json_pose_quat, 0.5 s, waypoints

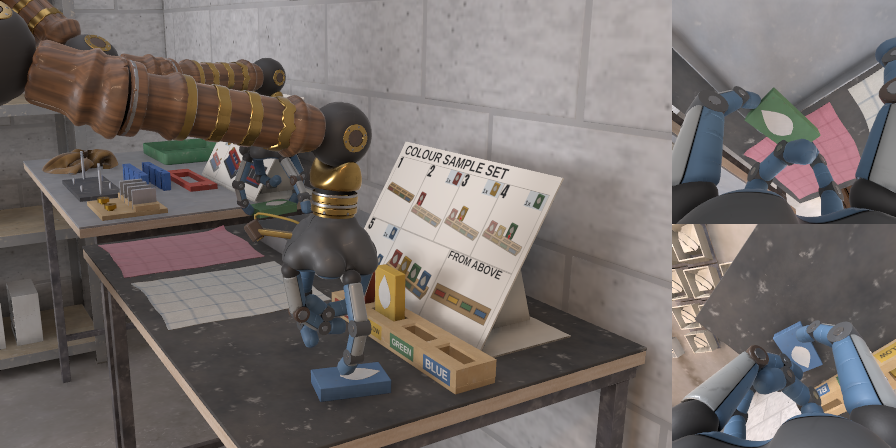R 629 -541 73, -9 -2 -100, 98 20 -9, 0, tips 0 21 147, 37 0 179, 0 -23 109, -60 0 179. L 718 192 98, 1 0 -100, 35 -94 0, 94, tips 0 139 161, 57 0 180, 0 26 113, -57 0 180. Base. Camera 374 -1431 487, 28 92 -26, 96 -30 -1
{"right": {"position": [0.629, -0.541, 0.073], "rotation": [0.028, -0.631, -0.775, 0.034], "gripper": 0.000, "thumb": [0.000, 0.021, 0.147], "index": [0.037, 0.000, 0.179], "middle": [0.000, -0.023, 0.109], "ring": [-0.060, 0.000, 0.179]}, "left": {"position": [0.718, 0.192, 0.098], "rotation": [0.001, -0.984, -0.177, -0.003], "gripper": 0.094, "thumb": [0.000, 0.139, 0.161], "index": [0.057, 0.000, 0.180], "middle": [0.000, 0.026, 0.113], "ring": [-0.057, 0.000, 0.180]}, "base": [0.000, 0.000, 0.000]}

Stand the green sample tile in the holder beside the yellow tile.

{"right": {"thumb": [0.000, 0.031, 0.134], "middle": [0.000, -0.025, 0.111]}, "left": {"position": [0.687, 0.070, 0.099], "rotation": [0.001, -0.987, -0.162, 0.000], "thumb": [0.000, 0.138, 0.161], "index": [0.045, 0.000, 0.177], "middle": [0.000, 0.026, 0.114], "ring": [-0.045, 0.000, 0.177]}}
